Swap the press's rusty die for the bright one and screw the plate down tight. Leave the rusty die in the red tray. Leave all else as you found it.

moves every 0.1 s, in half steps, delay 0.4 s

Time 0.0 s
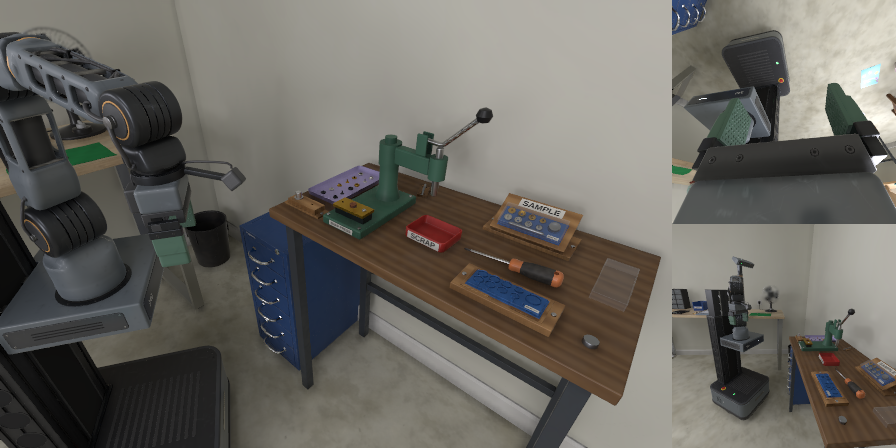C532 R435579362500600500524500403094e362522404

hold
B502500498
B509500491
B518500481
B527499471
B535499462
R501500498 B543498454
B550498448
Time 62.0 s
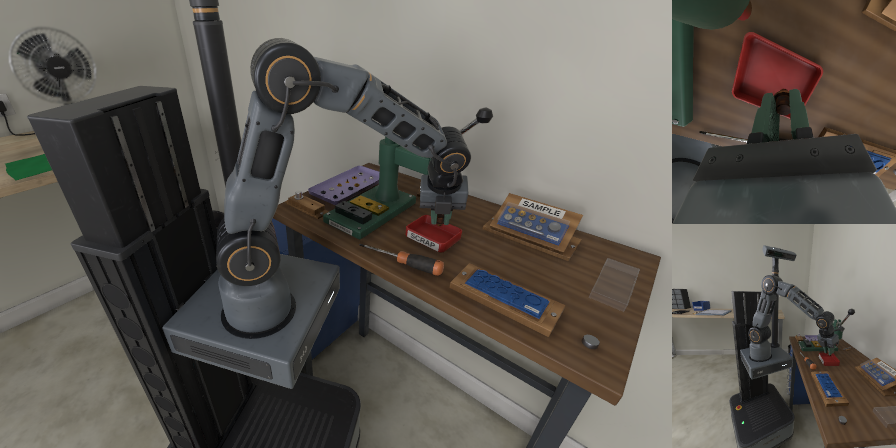C532 R557609427512595530596497471017e477525393

R505534512
R504528509500500500500
R502516505
hold
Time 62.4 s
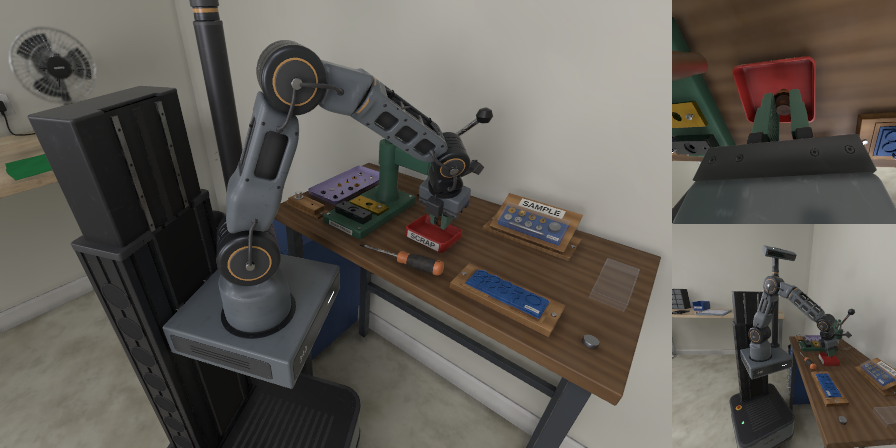C532 R558614430515594531570512430017e481526394

hold
R498500499500500500513
hold
hold
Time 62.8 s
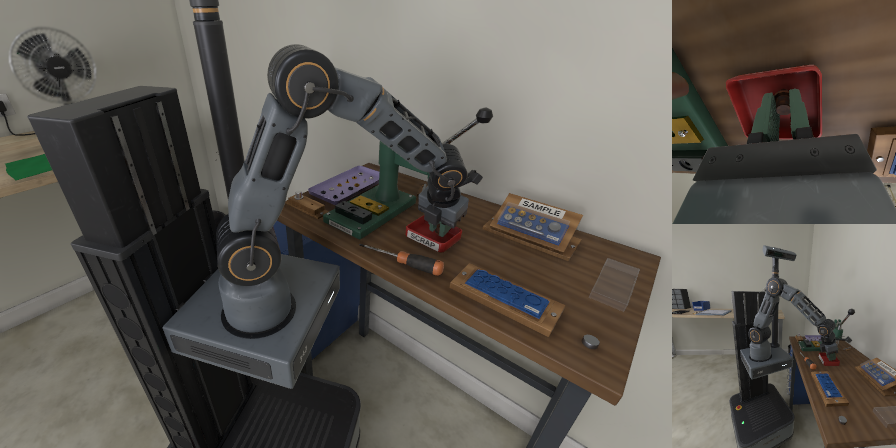C532 R559619431515594531570512430017e483527395

hold
hold
hold
hold
hold
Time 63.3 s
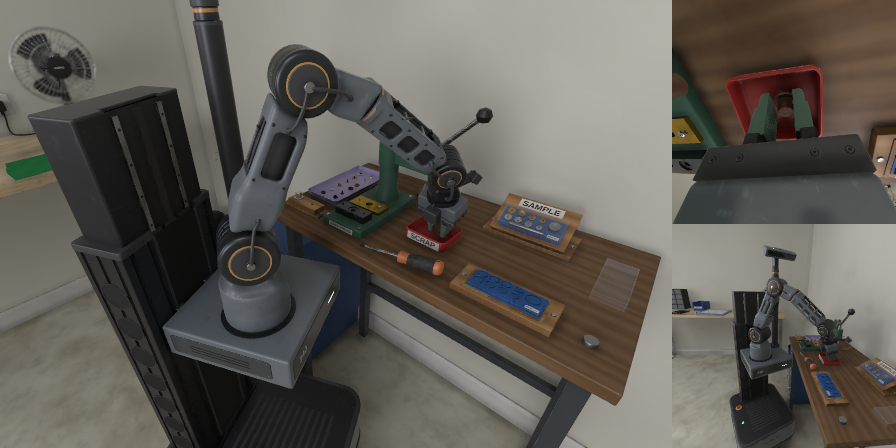C532 R559619431515594531570512430030e483527395

hold
R501494498
R498484495
R496472491
R489462487500498500500
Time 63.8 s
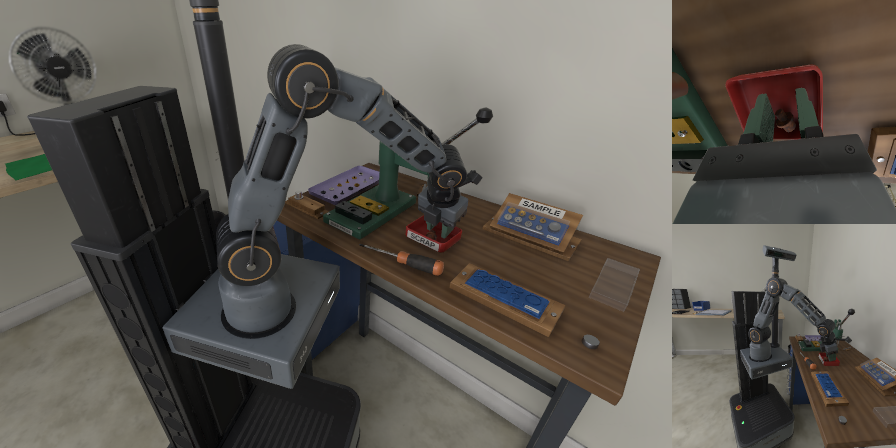C532 R559619431515594531570512430030e483527395

R462452487500484500500
R429448490500468500503
R396460510497454501500
R378476532492442503500
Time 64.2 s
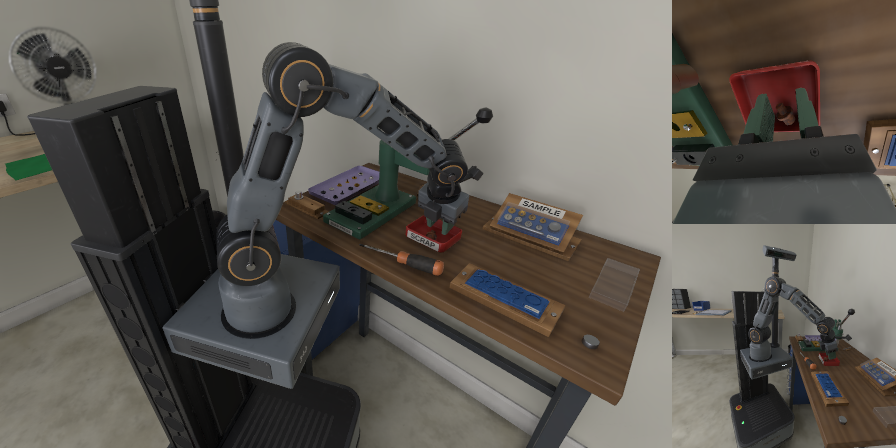C532 R558615430515594531570512430030e481526395

R374488548489438503500
R379492557487438503500
R379494566487436500500
R382496568486438497500
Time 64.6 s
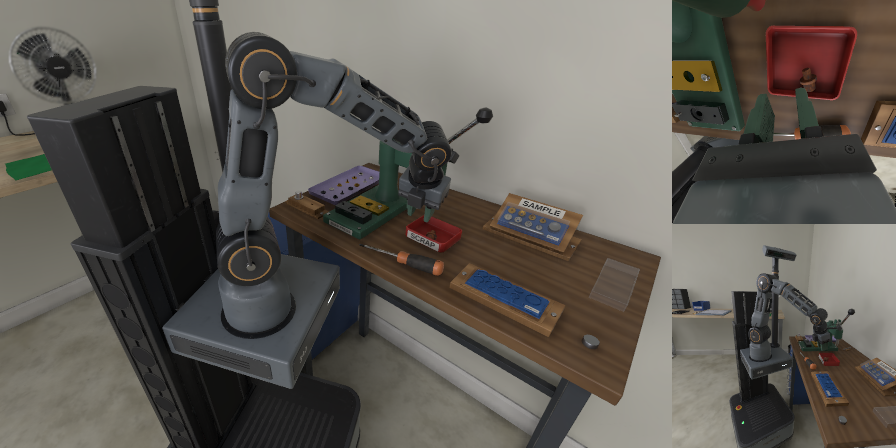C532 R542606430507594532585511449030e469522391

R382498572486438497500
R386498574487440495500
R391500577488440494500
R393502578488440492500
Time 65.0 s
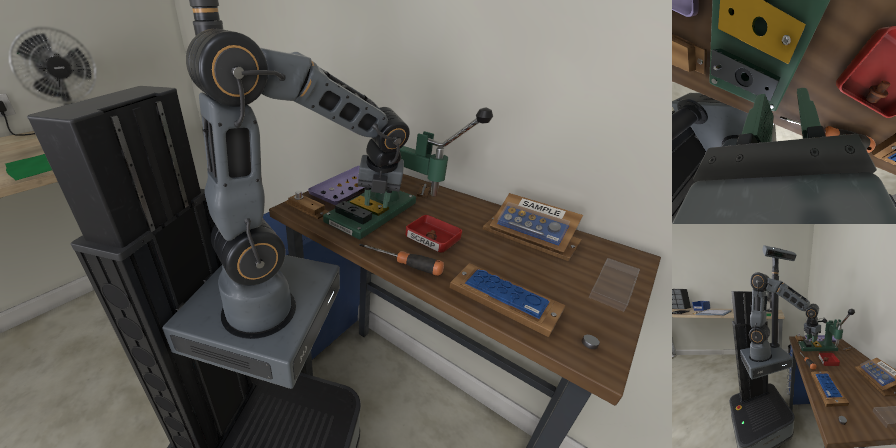C532 R517605442495597523599508490033e457521388

R394504580489440490500
R395506581489442490500
R405512575492446489500
R418520564496454491500
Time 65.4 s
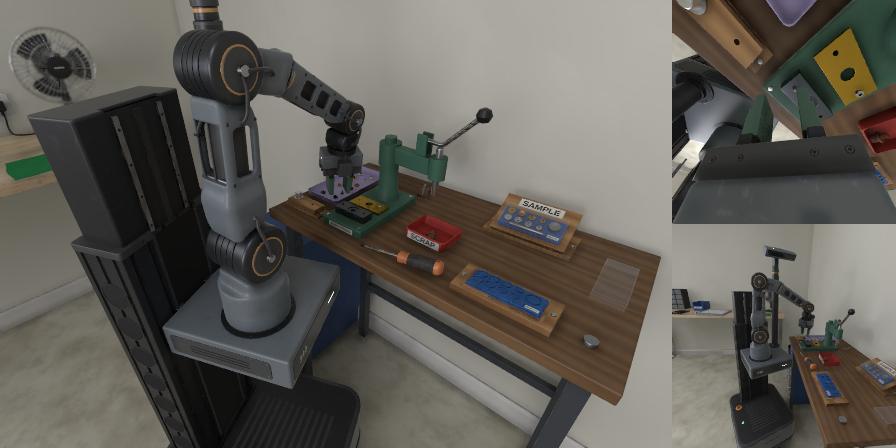C532 R491605459493599508593504536033e455521389

R447526542498470495500
R477530519498486499500
R495520506
hold
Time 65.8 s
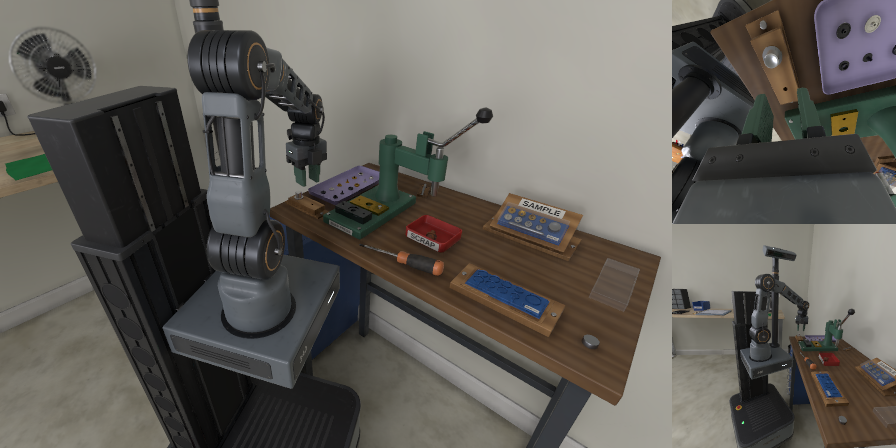C532 R472607474499600500573500568033e456522399

hold
R500500500
hold
hold
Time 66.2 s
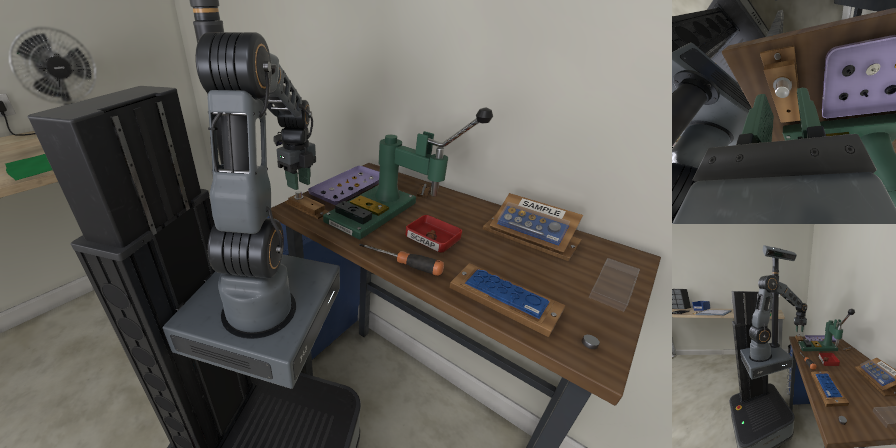C532 R469611477500600499569501572033e457522403

R498516499
R498532499500500500497
R498540499
R500536500
R501522498503500499470
R500510500
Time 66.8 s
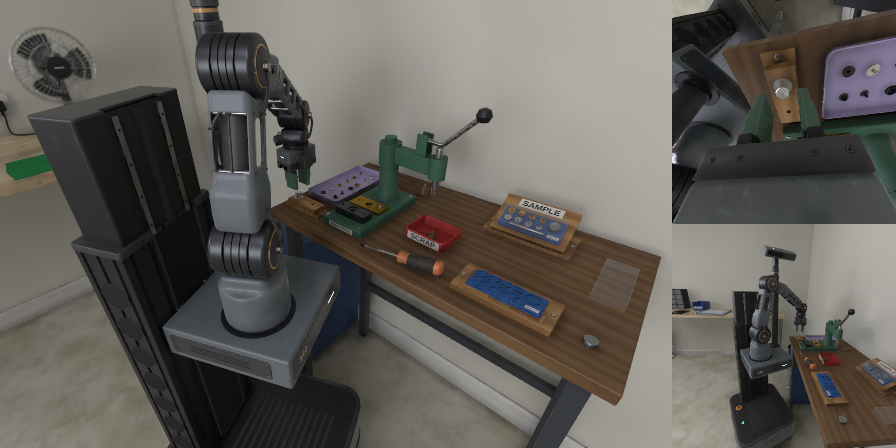C532 R469613477500600500569501572033e457523404

R500502500500500500500
hold
hold
R500494500
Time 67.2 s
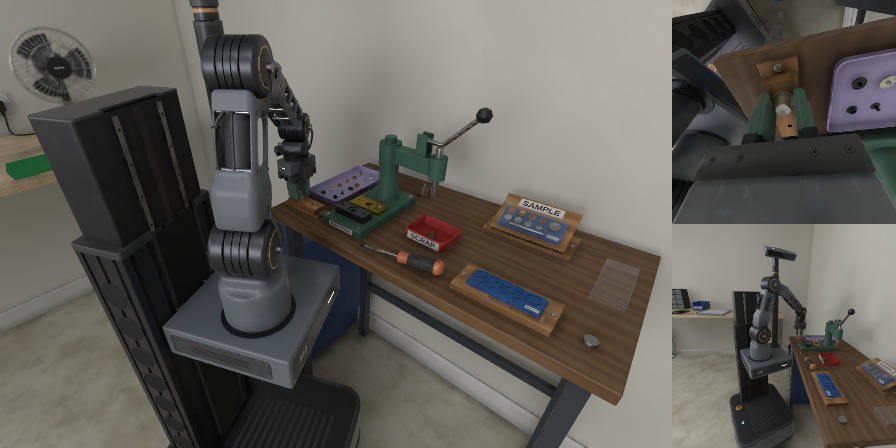C532 R469619477500600500569500572021e457523407

R500484500
R500470500
R505460496
R525450481
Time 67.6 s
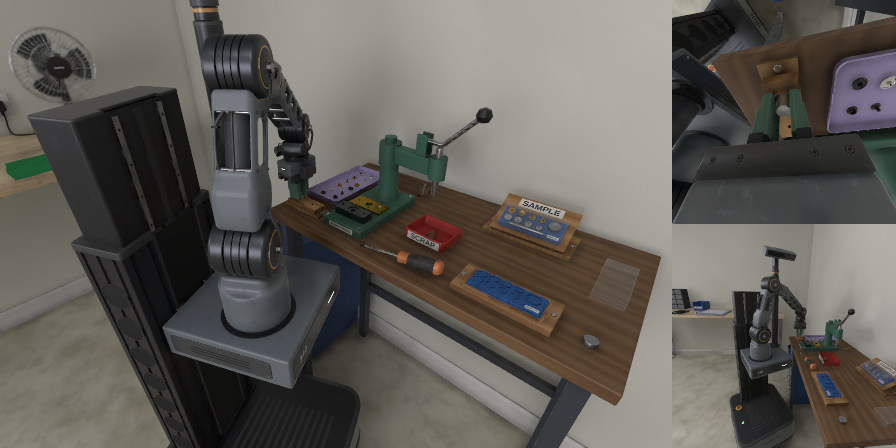C532 R469619477500600500569500572017e457523407

R551448461
R578448441
R595454429
R606466424
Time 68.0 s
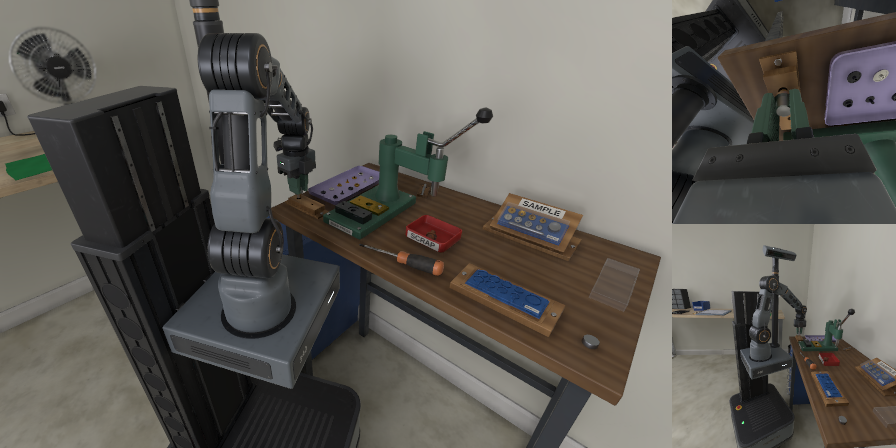C532 R469614476500600500569500572017e457523404

R609480423
R601504430
R584524442499500497500
R555536463
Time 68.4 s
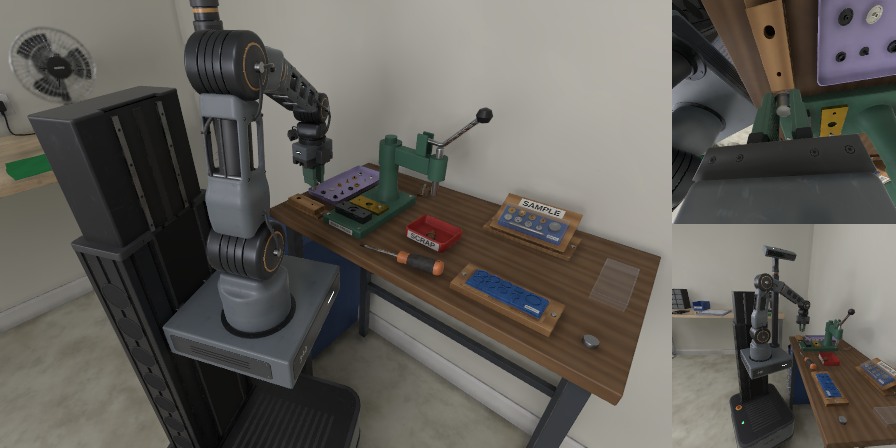C532 R486602464499600500569500572017e456521391

R523534485
R505522496
hold
hold
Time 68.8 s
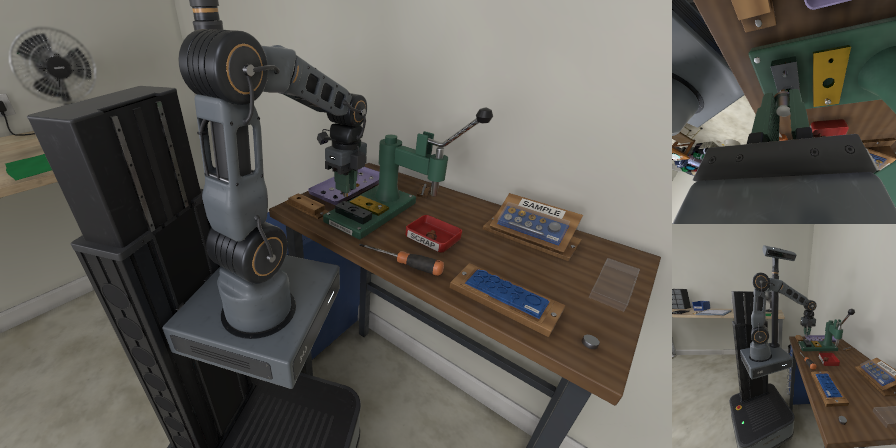C532 R504603451499600500569500572017e456521390

R500500500
hold
hold
R500508500
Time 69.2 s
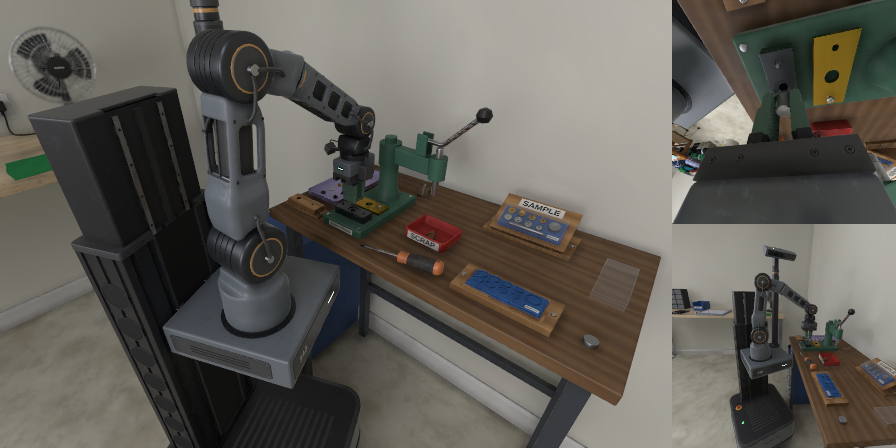C532 R507608449500600500569500572017e458521391

R500518500
R500524500
R500524500
R500520500
R500518500
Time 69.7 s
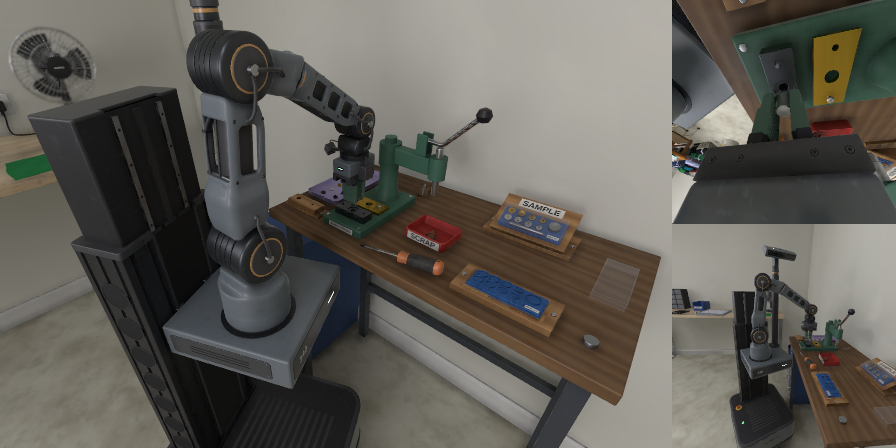C532 R507609449500600500569500572017e458521392

hold
hold
hold
R500502500500500500513
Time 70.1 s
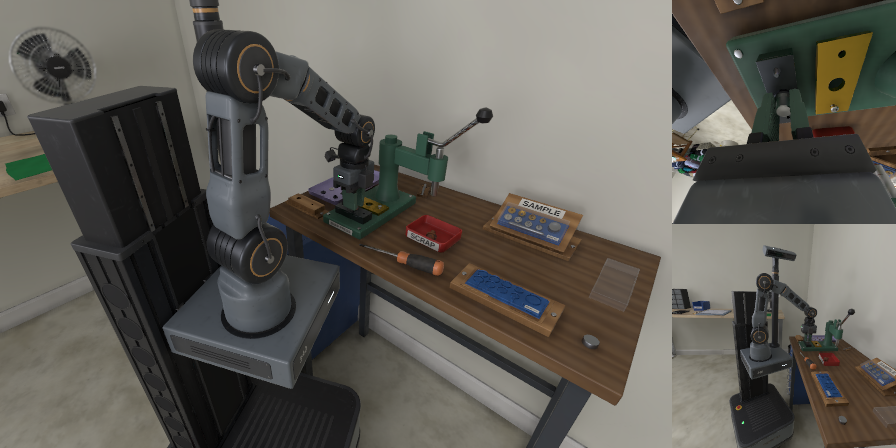C532 R507613449500600500569500572017e460521394

hold
hold
hold
hold
hold
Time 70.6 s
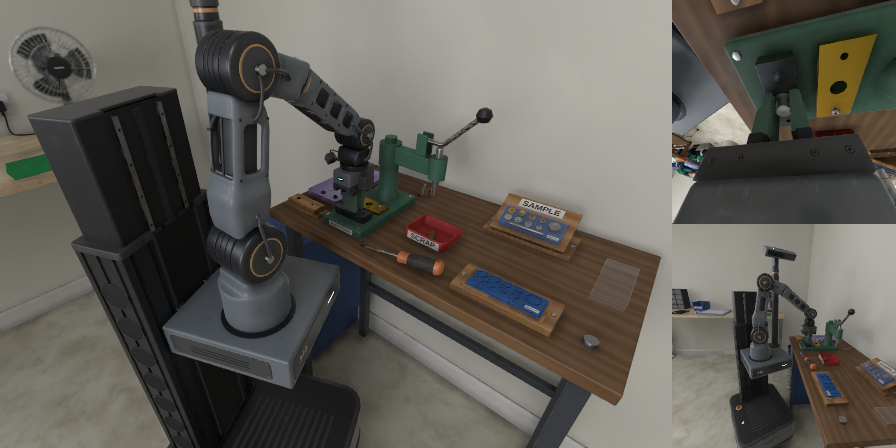C532 R507614449500600500569500572019e460521394

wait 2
R500486500500500500506
R502474501502500501518
R504466505
R511468510500500500529
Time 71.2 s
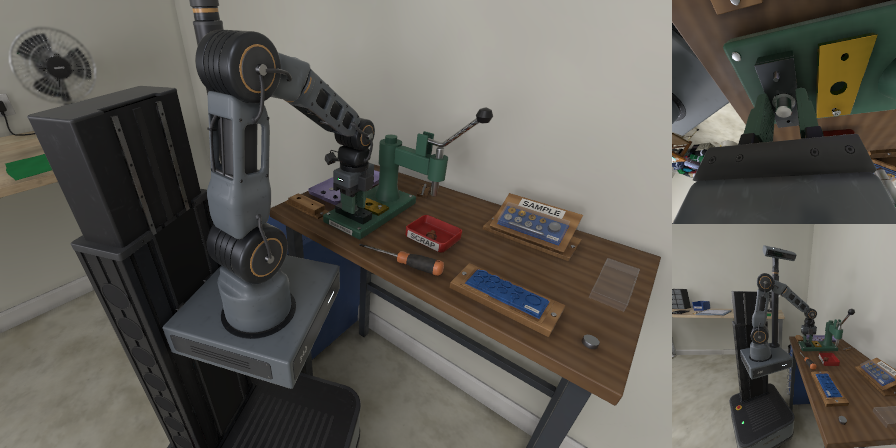C532 R507615449500600500569500572030e460521394

R525478526
R538492540500500500518
R543506547
R541514543
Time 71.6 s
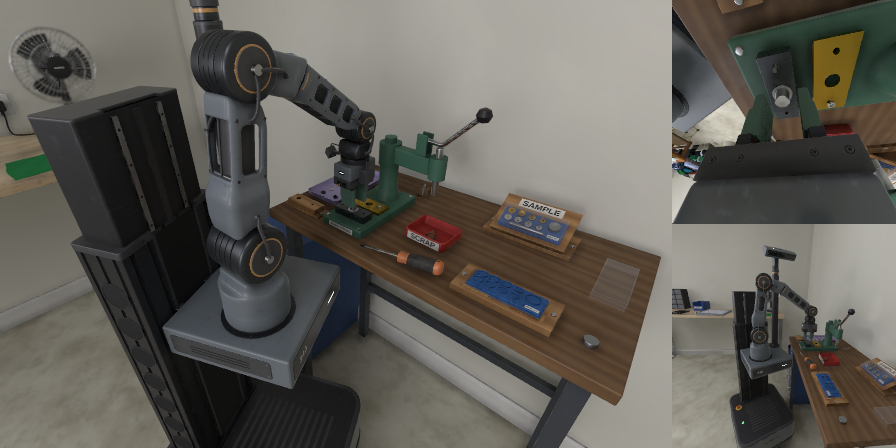C532 R507609450500600501569500572038e459521393

R529518531
R516516517
R506510505
hold
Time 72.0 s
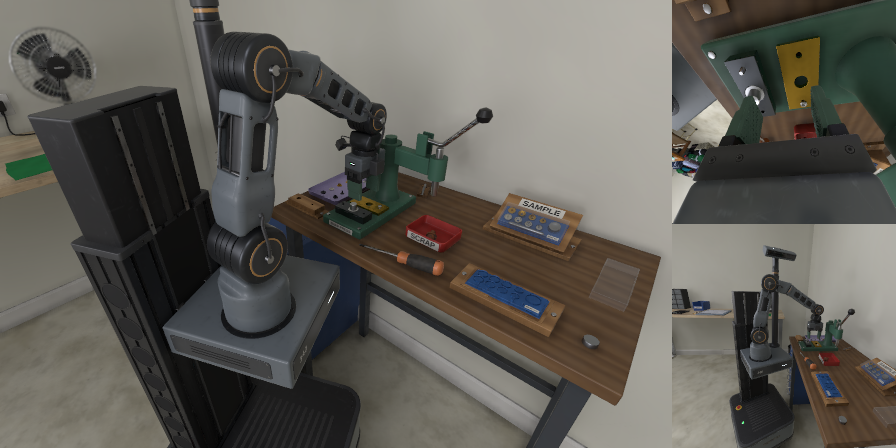C532 R516609459499600500569500572061e466523401

hold
hold
hold
R500516500
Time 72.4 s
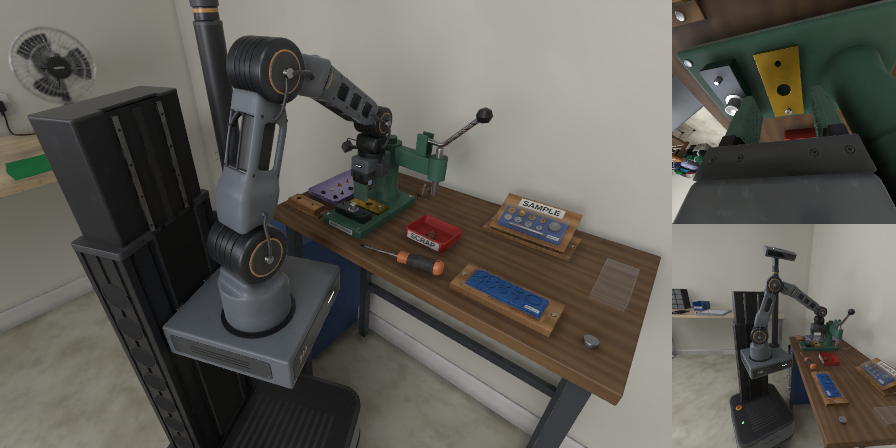C532 R518611461500600500569500572061e469524404

R498534499
R498544499
R500538500498500499460
R500524500498500499460
R500510500500500500460
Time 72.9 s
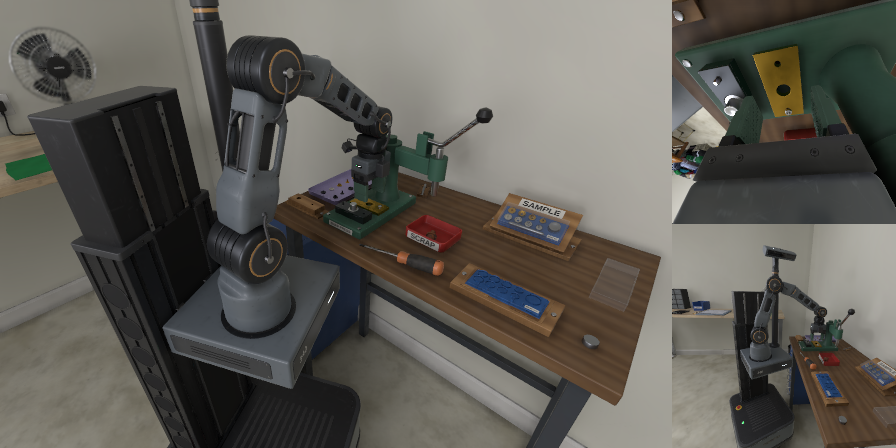C532 R518613461500600500569500572061e469524405

R498502499502500501460
R500500500500500500460
R500500500500500500490
R500500500500500500490
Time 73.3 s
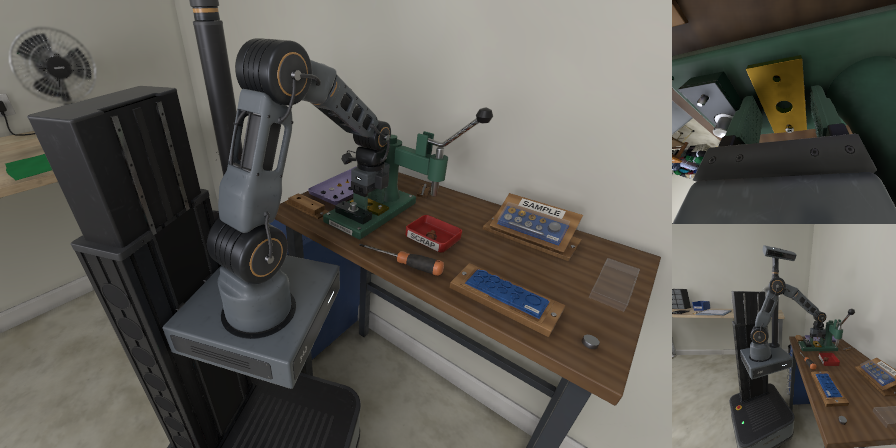C532 R518620461500600500569500572054e471525407

R500500500500500500490
hold
hold
hold
hold
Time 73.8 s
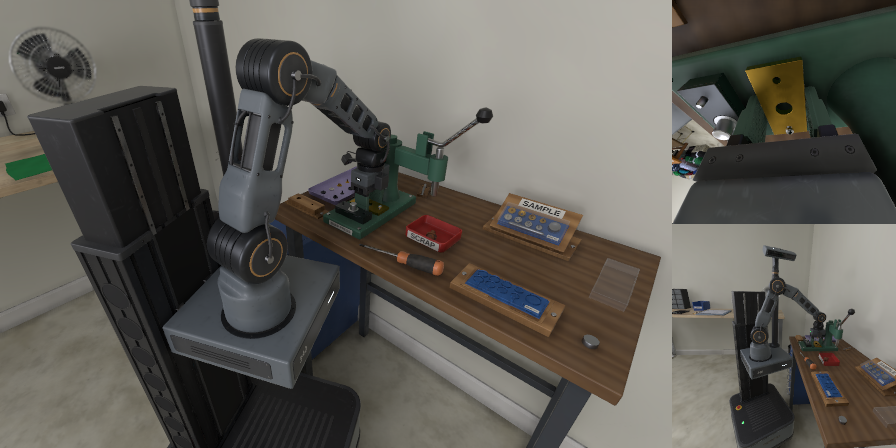C532 R518620461500600500569500573048e471525407

R500488500
R501472498
R499454497
R494444495
R482450482
R468464466
R457482453
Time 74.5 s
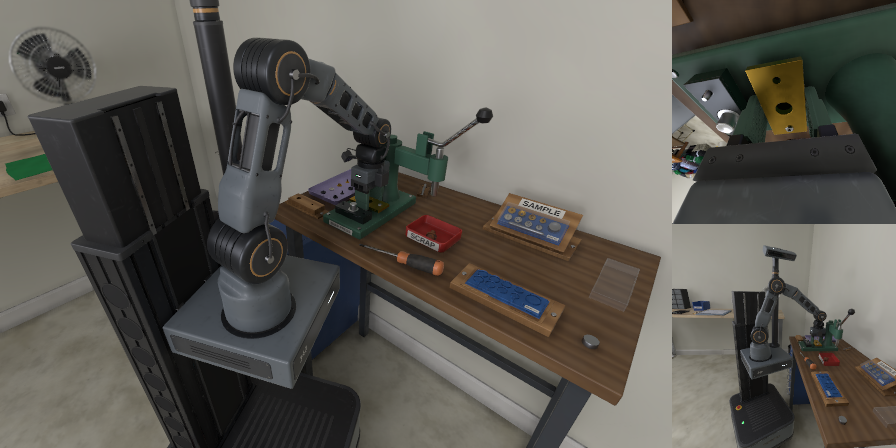C532 R518615461500600500569500572048e470525405

R455496452
R465508464
R478514477
R489510490
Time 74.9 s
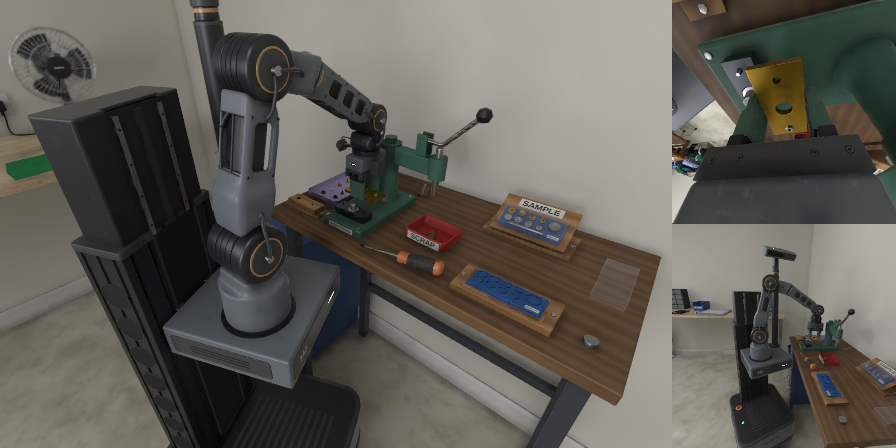C532 R513608456500600500569500572048e465522399

hold
hold
hold
hold
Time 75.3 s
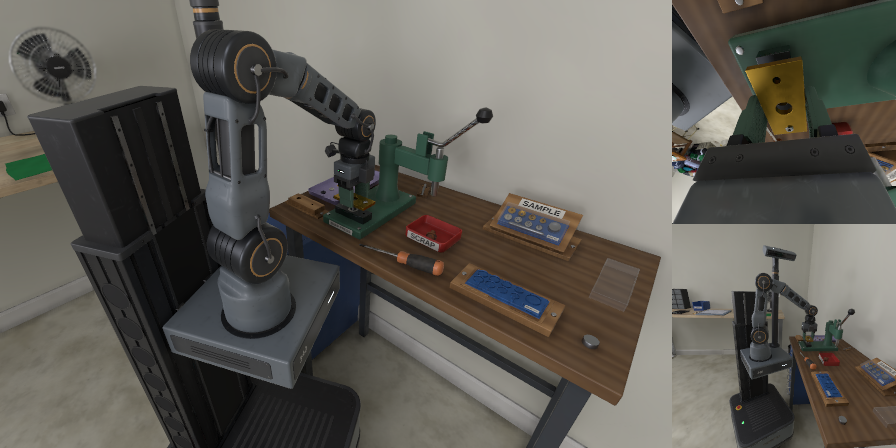C532 R507610449500600500569500572048e458521392

R500504500
R500510500
R500516500
R500516500
R500516500
R500512500
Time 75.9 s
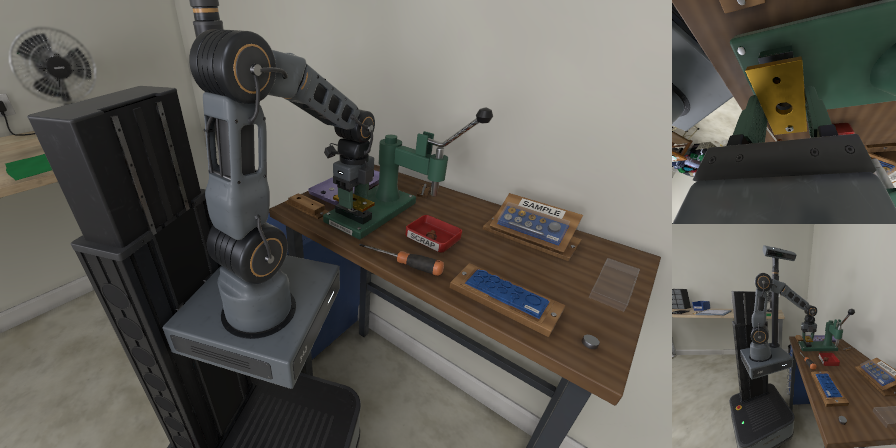C532 R507611449500600500569500572048e459521393

R500506500
hold
hold
R500502500500500500511
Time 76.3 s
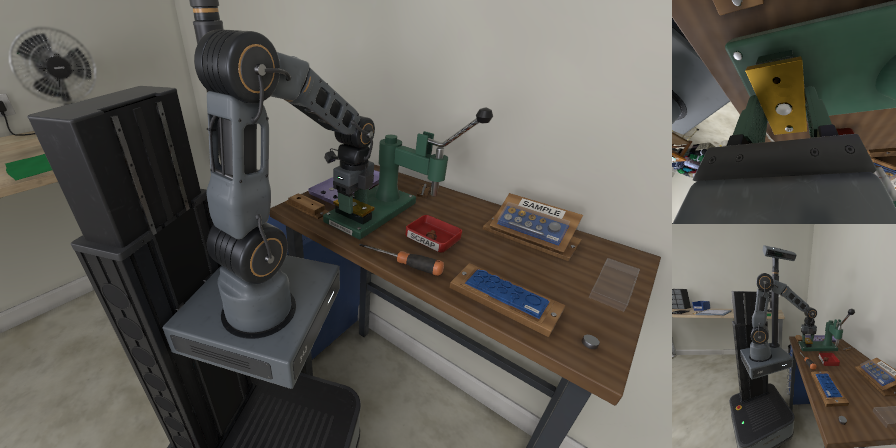C532 R507614449500600500569500573048e460521394

hold
hold
hold
hold
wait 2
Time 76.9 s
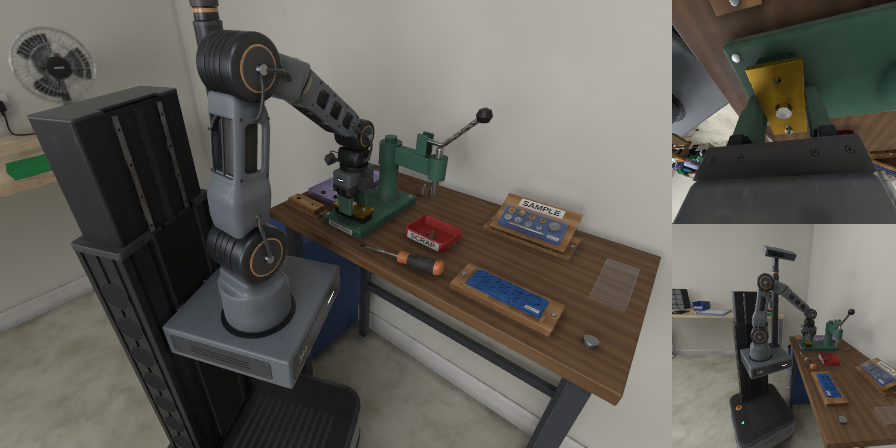C532 R507615449500600500569500573050e460521394

hold
R500490500
R500480500
R500464500
R503454495502500501497
R525458473503498504500
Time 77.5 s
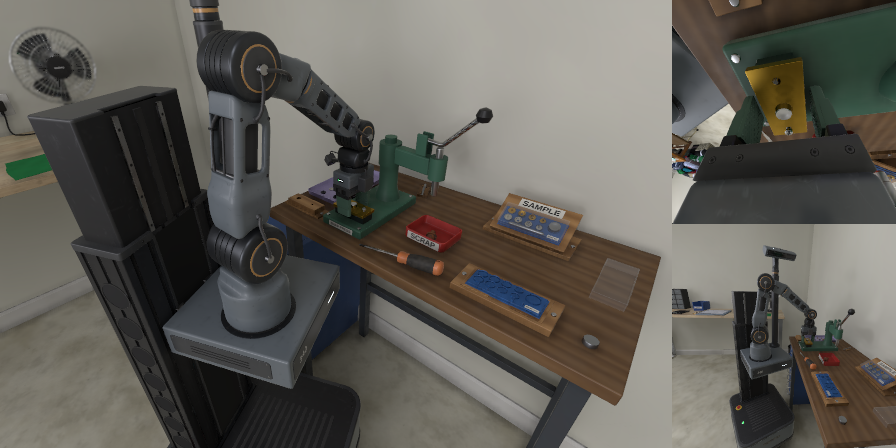C532 R507615449500600500569500573059e460521394

R551470445505496507500
R571486424509494509500
R576498413511494510500
R579506408510494512495
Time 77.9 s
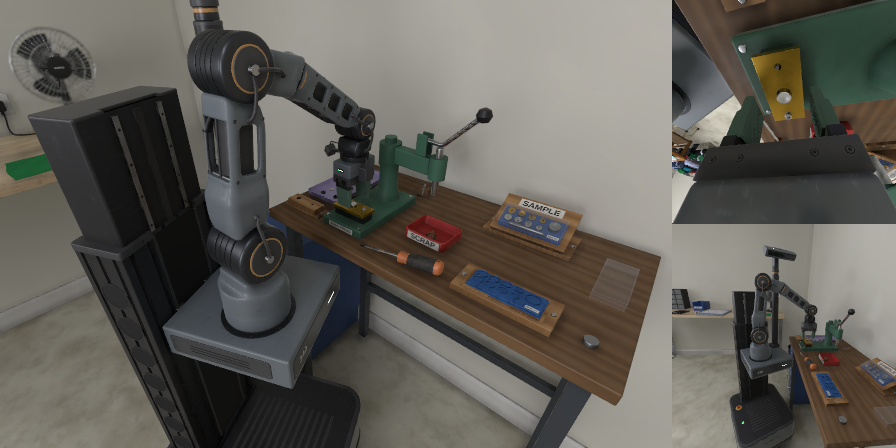C532 R508606447499600501568500573059e457521391

R580508406510492512493
R580508406510490512500
R576510404510490512500
R575510406509490514500
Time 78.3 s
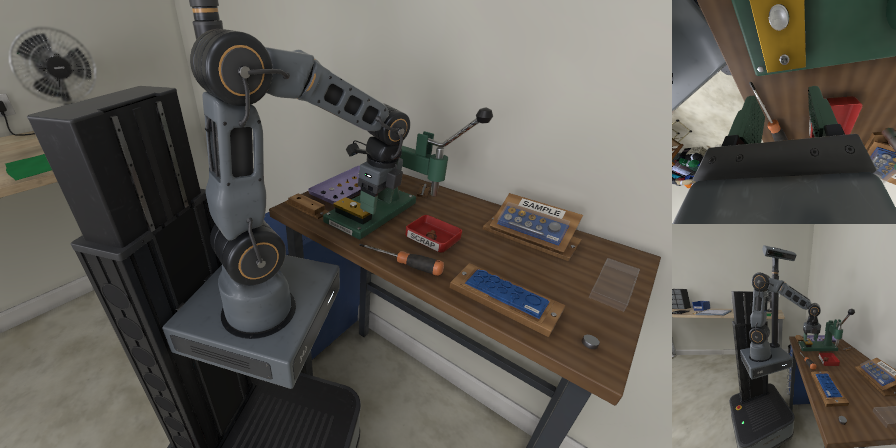C532 R521605433492599507566500575052e458521390

R573512407511490514500
R561522417511490514500
R544532435507490513497
R522534466504494506500
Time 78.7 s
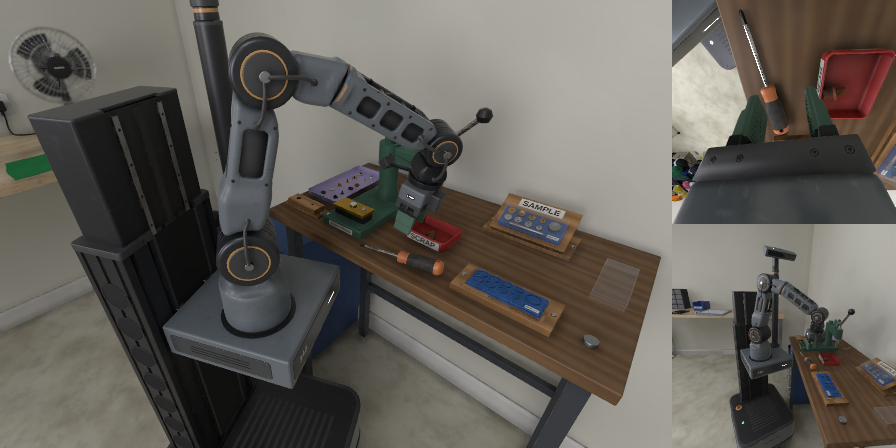C532 R539606411481597515560500580049e473523390

R503530490
R495518502500500500497
hold
hold
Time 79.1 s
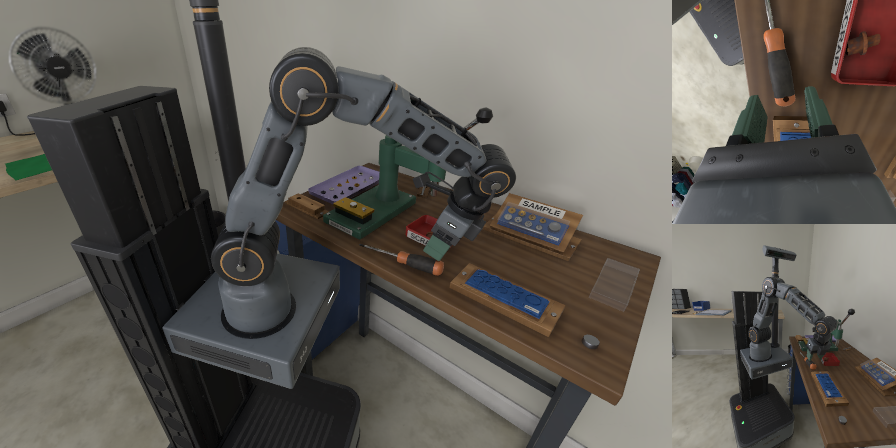C532 R549612398471594519555500583049e487528387

hold
hold
R496510503
R493522505
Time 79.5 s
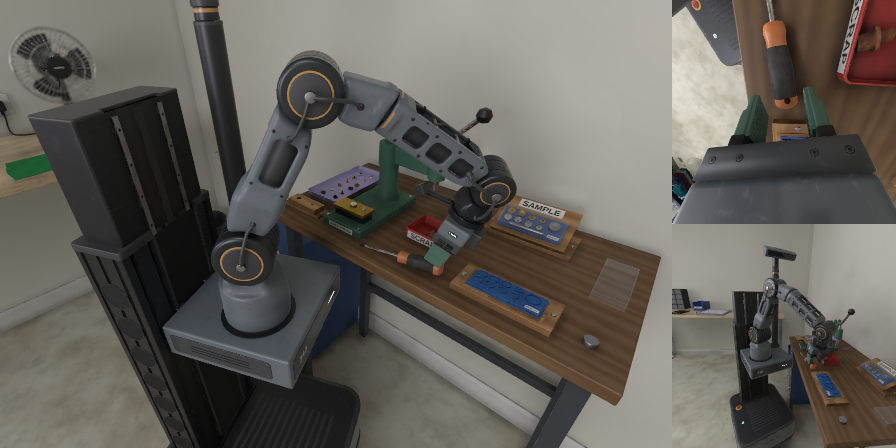C532 R548614398471594519555500583046e488528387

R489534508
R489538508
R487536507498500499500
R490528506498500499460
R494518504500500500460
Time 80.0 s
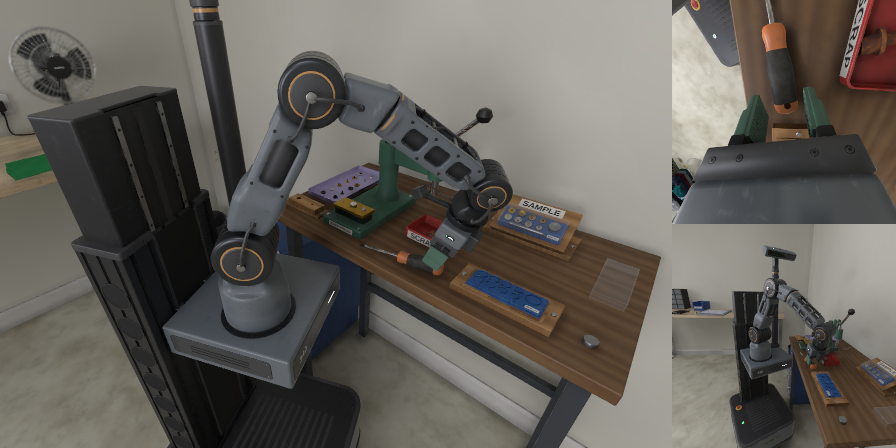C532 R547618399471594519555500584046e488529387

R499508502500500500460
R500502500
hold
R500500500500500500463
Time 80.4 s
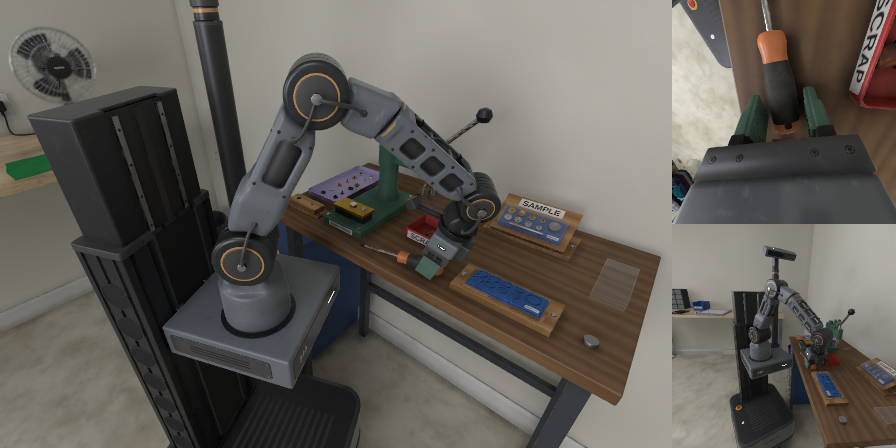C532 R545624400471594519555500584046e490529388

hold
hold
hold
R500480500
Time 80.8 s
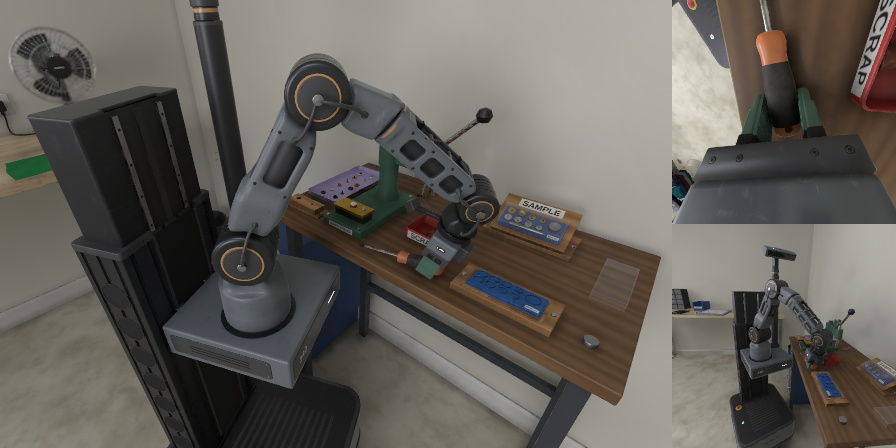C532 R545624400471594518555500584033e490530388

R499458502499500497500
R491436509492494485500
R480424517483486471500
R470412527475478456500
R466404536474472446500
R462398543473468439500
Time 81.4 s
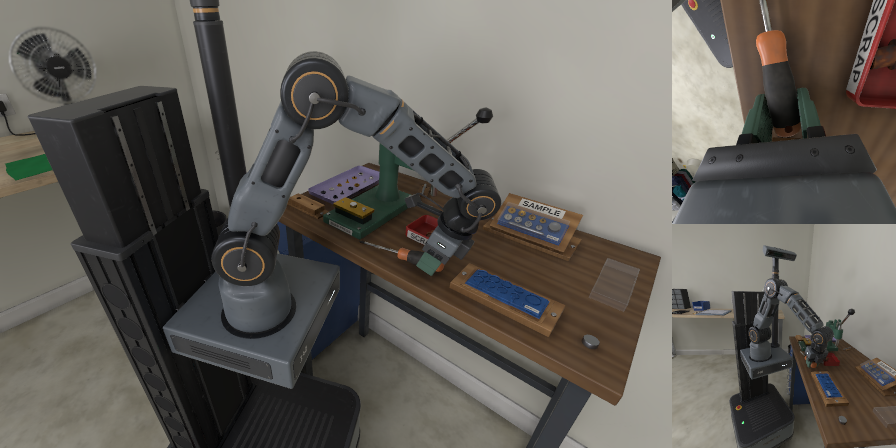C532 R545621400472594518555500584033e488528388

R460400547477468436500
R460402551481466436500
R459402558485464436500
R456406565491464435500
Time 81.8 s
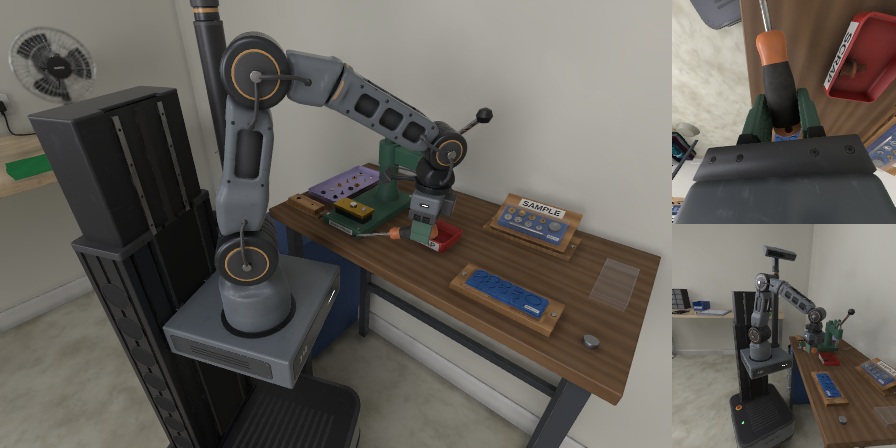C532 R538600407506600498539499592033e455521387

R455410569494462434500
R454416577497460436500
R453424584502460438500
R457454579507464447500
